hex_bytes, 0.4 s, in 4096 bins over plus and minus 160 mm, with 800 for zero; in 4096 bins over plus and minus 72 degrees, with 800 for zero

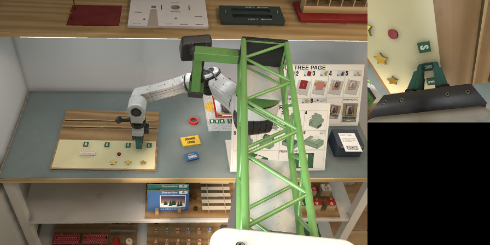R -156 1404 1314, 1 100 0, -1 0 100, 26. Base. Camera 2225, 2 69 72, 100 -3 0

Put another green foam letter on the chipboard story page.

7D5811703800800800C96800800800
